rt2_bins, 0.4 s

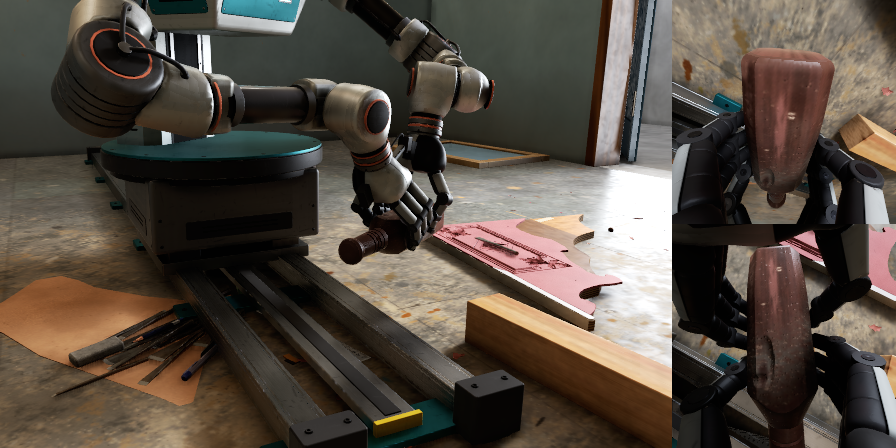R 423 -92 139, 9 52 -85, 99 -17 0, 61, tips 0 -42 145, 23 37 147, 0 37 147, -23 37 147. L 432 -42 144, -4 -25 -97, 99 -17 0, 60, tips 0 37 145, 23 -42 146, 0 -42 146, -23 -41 147. Base. Camera 741 -1034 407, -40 88 -25, 91 41 1

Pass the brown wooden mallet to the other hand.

0 128 128 128 128 128 128 119 128 119 128 128 134 128 128 134 128 128 134 128 128 128 128 127 128 128 162 128 128 128 128 128 128 128 128 128 128 128 128 128 128 128
